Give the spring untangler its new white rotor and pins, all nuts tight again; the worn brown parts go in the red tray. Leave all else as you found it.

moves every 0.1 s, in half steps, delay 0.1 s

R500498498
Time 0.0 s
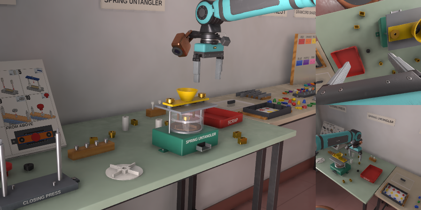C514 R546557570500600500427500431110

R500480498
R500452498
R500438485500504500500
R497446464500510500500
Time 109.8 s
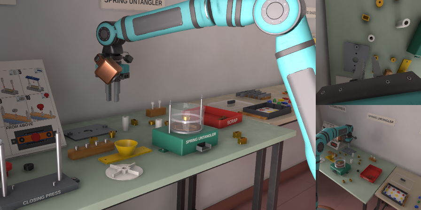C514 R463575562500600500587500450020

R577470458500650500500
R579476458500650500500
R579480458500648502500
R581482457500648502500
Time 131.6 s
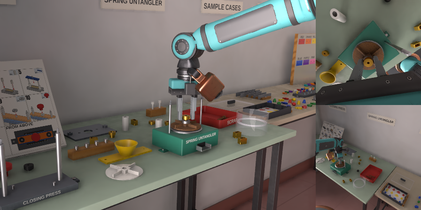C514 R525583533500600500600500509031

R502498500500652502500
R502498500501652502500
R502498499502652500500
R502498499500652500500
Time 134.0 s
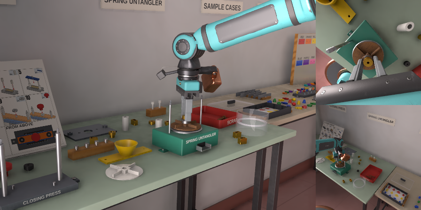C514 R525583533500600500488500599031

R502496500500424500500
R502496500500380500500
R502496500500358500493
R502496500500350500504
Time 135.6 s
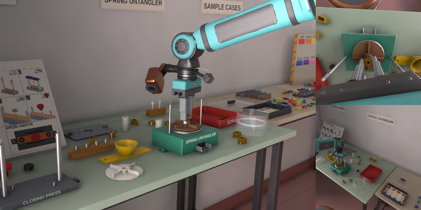C514 R524583533500600500454500411023

R504498501500348502500
R504498501500346500500
R504498501500346500500
R504498501500348500500
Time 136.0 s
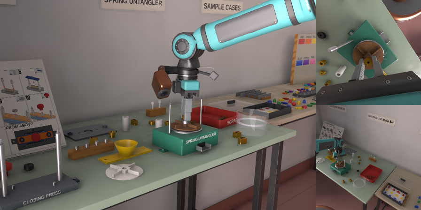C514 R524583533500600500530500405023

R504498501500348500500
R504498501500348500500
R504498501500348500500
R504498501500348500500
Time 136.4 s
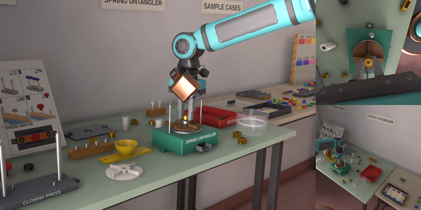C514 R524583533500600500589500455023

R504498501502348500500
R501498502502348500500
R501498502502354500500
R501498502502392500500
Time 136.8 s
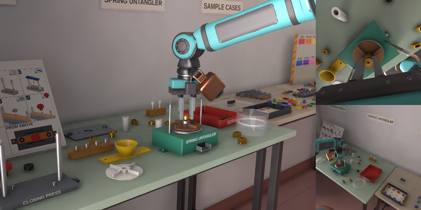C514 R525583533500600500595500531023

R501498502502434500500
hold
hold
hold
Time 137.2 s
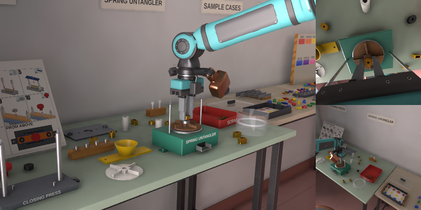C514 R525583533500600500571500571023

hold
R502498500500500500500
hold
hold
hold
R502498499500500500500
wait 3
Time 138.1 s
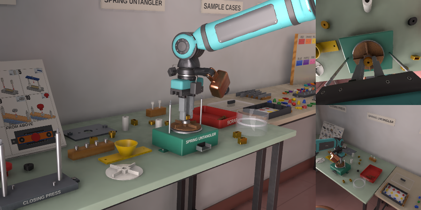C514 R525583533500600500569500572023

R502498500500508500510
R502498500500542500507
R502498500500582500500
R502498500500616500500
R502498500500636500500
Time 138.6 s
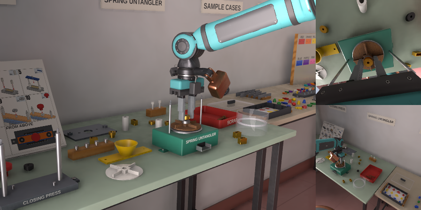C514 R525583533500600500579500561030

R502498500500646500500
R502498500500650500500
R502498500500652500500
R502498499500652500500
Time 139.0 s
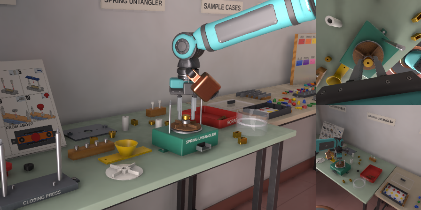C514 R525583533500600500600500494030

R500498498500652500500
R500498498500652500500
R500498498500652500500
R502498499502652500500
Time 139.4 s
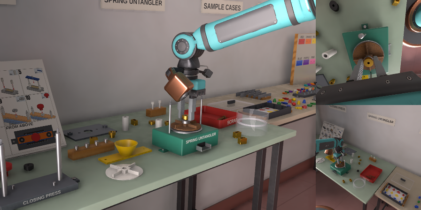C514 R525583533500600500566499425030

R502498499502652500500
R502498499502652500500
R502496500500652500500
R502496500500652500500
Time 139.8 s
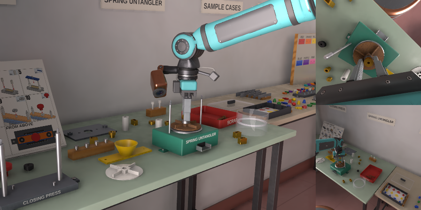C514 R525583533500600500493500400030

R502496500500652500500
R502498499502652500500
R500498498502652500500
R500498498502652500500
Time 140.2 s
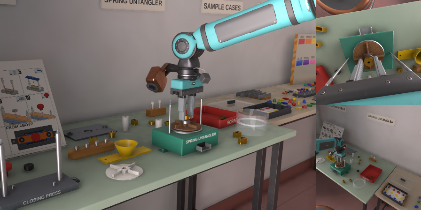C514 R525583533500600499424500435030

R500498498500652500500
R502498499500652500500
R502498500500652500500
R502498500500652500500
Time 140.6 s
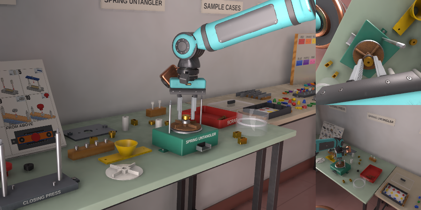C514 R525583533500600500400500498030

R500498500500652500500
R500498498500652498500
R500498498500652498500
R502498499500650498500
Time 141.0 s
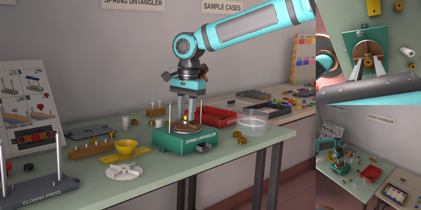C514 R525583533499600500428500569030

R502498500500618500500
R502496500500572500488
R502496500500500500500
R502496500500434500500
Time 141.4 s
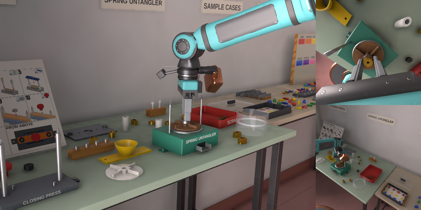C514 R525583533500600500492500600030

R502496500500386500500
R502496500500360500500
R502496500500350500493
R502496500500348500500
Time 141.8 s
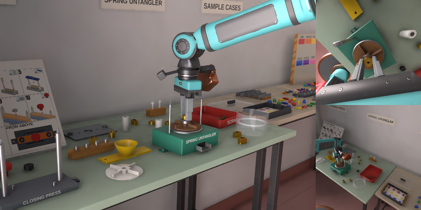C514 R525583533500600500456500590024

R502496500500348500500
R502496500500348500500
R502496499500348500500
R502496499500348500500
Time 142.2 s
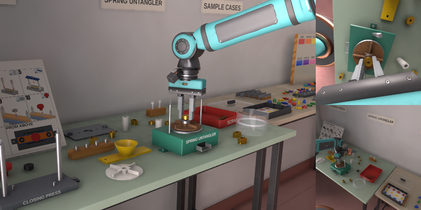C514 R525583533500600500405500532024

R502496499500348500500
R502496499500348500500
R502496499500348500500
R504496499500348500500
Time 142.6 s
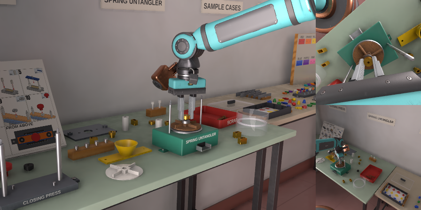C514 R524583533500600500410500456024

R504496499500348500500
R504496499500348500500
R504496501500346500500
R504496501500346500500
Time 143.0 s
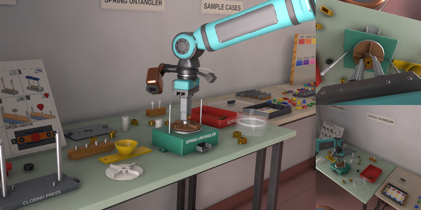C514 R524583533500600500468500405024

R504496501500348500500
R504498501500348500500
R504498501500348498500
R504498501500348498500
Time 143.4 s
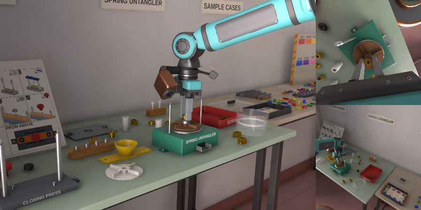C514 R524583533499600500536500407024

R504498501500348498500
R504498501500348500500
R504498501502348500500
R503498503502348500500
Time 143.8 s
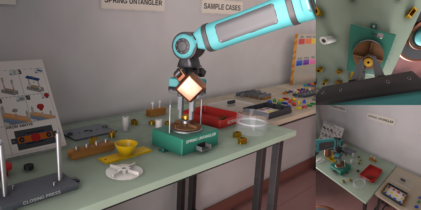C514 R524583533500600500592500460024

R503498503502348500500
R503498503502350500500
R501498502502382500500
R501498502502426500500
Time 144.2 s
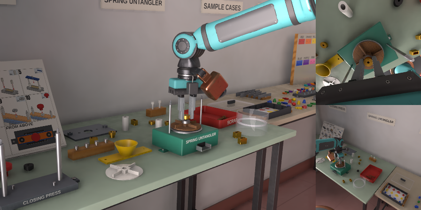C514 R525583533500600499589501545024

hold
hold
hold
hold
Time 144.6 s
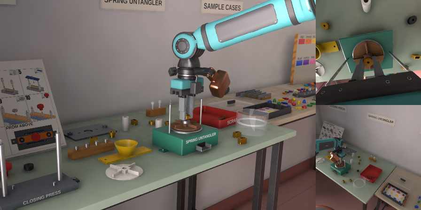C514 R525583533500600499570501571024

R502498500500500500500
hold
hold
hold
R502498499500500500500
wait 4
R502498500502542500510
R501498502502582500507
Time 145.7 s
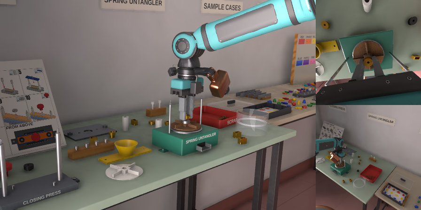C514 R525583533500600499569501572024

R501498502502620500500
R502498500500638500500
R502498500500646500500
R502498499500650500500
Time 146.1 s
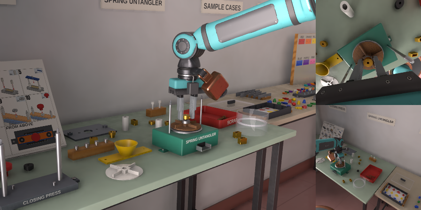C514 R525583533500600500592500540031

R500498500500652500500
R500498498500652500500
R500498500500652502500
R502498499500652502500
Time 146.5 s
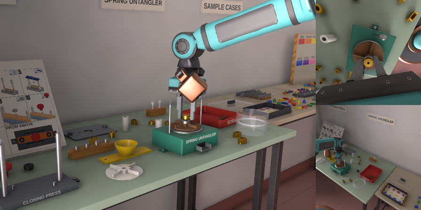C514 R525583533500600500594500465031

R502496499500652502500
R502496499500652500500
R502496499500652500500
R502498500500652500500
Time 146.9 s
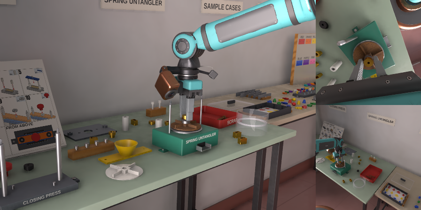C514 R525583533500600500532500405031

R502498499500652500500
R502498499500652500500
R502498499500652500500
R502498499502652500500
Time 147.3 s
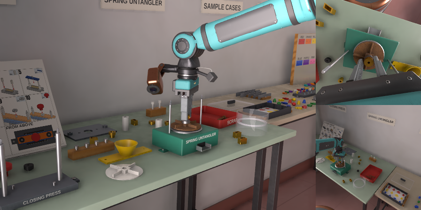C514 R525583533500600500464500407031

R500498500502652500500
R500498500502652500500
R500498500500652500500
R502498499500652500500
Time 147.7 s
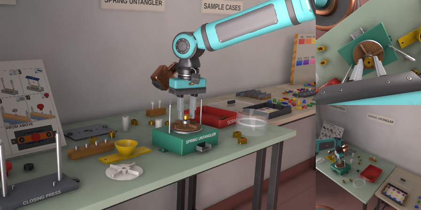C514 R525583533500600500405500469031

R502498499500652500500
R502498499500652500500
R500498498500652500500
R500498500500652498500
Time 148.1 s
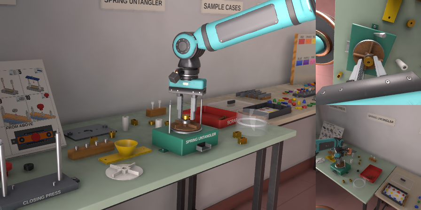C514 R525583533499600500411500545031

R500498500500652498500
R502498500500650500500
R502496499500618500500
R502496499500572500487
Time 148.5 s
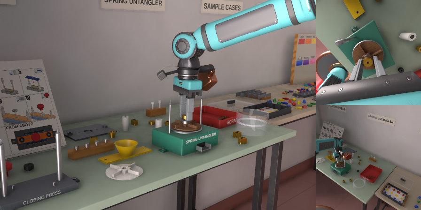C514 R525583533500600500469500595031

R502496499498500500500
R500496500500434500500
R500496500500386500500
R500496500500360500493
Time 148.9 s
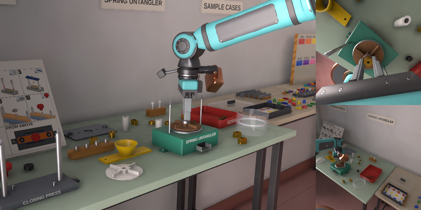C514 R525583533500600500489500599024

R500496500500350500500
R500496500500348500500
R500496500500346500500
R502496499500348500500
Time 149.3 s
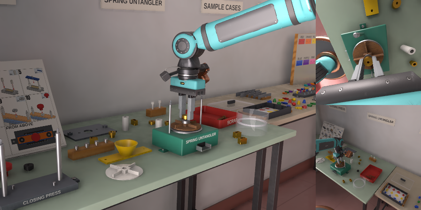C514 R525583533500600500425500566024

R502498499500348500500
R502498499500348500500
R502498499500348500500
R502498499500348500500
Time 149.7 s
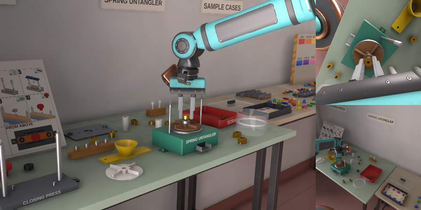C514 R525583533500600500400500493024

R502498499500348500500
R502498499500348500500
R504498499500348500500
R504498499500348500500
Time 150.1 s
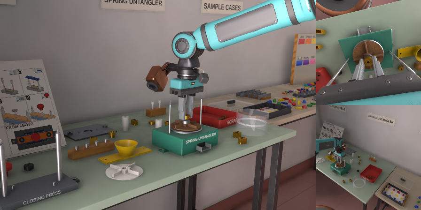C514 R524583533500600500427500431024

R504498499500348500500
R504498499500346500500
R504498501500346500500
R504498501500348500500
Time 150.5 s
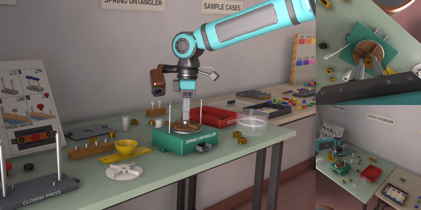C514 R524583533500600500507500400024

R504498501500348500500
R504498501500348498500
R504498501500348498500
R504498501502348499500
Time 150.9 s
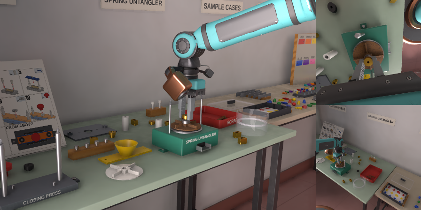C514 R524583533499600500576500435024

R504498501500348500500
R504498501502348500500
R501498502500348500500
R501498502502350500500
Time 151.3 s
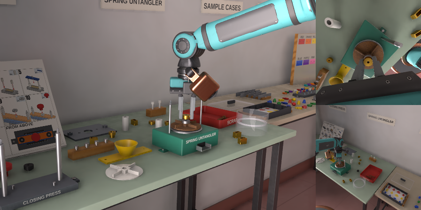C514 R525583533499600499600501508024

R501496502502384499500
R501492502502426500500
hold
hold
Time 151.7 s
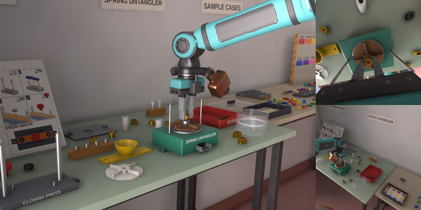C514 R525583533500600499574501567024

R502494500
hold
hold
R502496500
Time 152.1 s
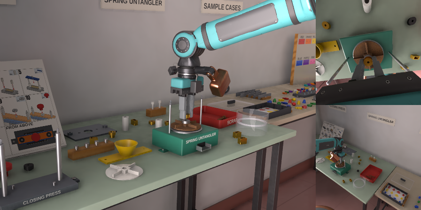C514 R525582533500600499569501572024

hold
hold
R502484500
R498472501500504500500
R482462508500520500500
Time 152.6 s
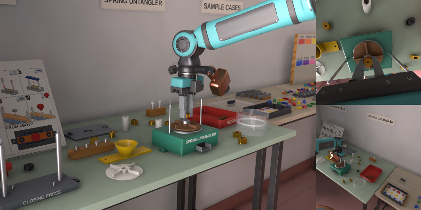C514 R525581533500600500570500572024

R458464518500546500500
R428476531500582500500
R403494541500614500500
R386516549500638500500
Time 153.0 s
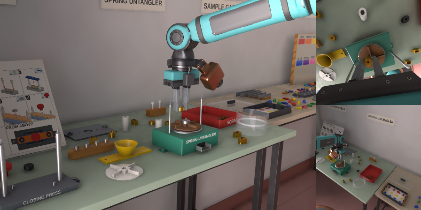C514 R518576536500600500585500552024

R381536552500644500500
R386566549500624500500
R398594544500592502500
R421618533500556502500
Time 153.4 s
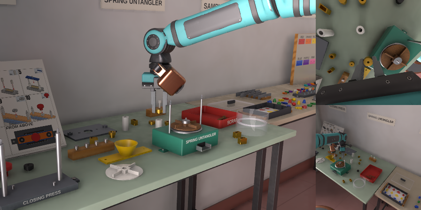C514 R501582544501600500599499485024

R447626521
R472608511
R489580503
R498546501
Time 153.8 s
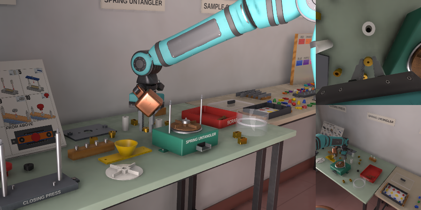C514 R492600547500600500595499468024

hold
R502508500
hold
hold
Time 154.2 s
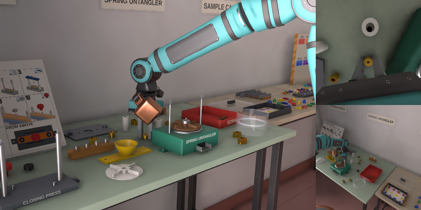C514 R492605547500600500595500468024

hold
R502498499500500500510
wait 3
R502498500
hold
hold
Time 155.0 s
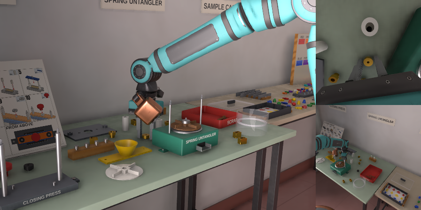C514 R492605547500600500595500468034

hold
R502472500
R504444499
R512408495
R525386490
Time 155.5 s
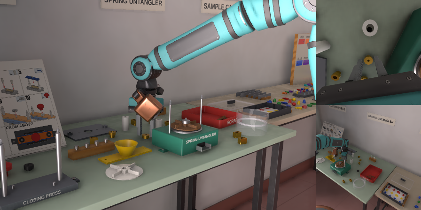C514 R492601547500600500595500468034

R549382479500496500500
R572390469500492500504
R597412459500484500500
R614434451500474500500
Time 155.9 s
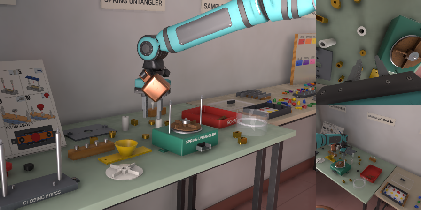C514 R499584544500600500595500470038

R623456447500468500500
R623474447500464500500
R607494453500470500500
R584514464500476500500
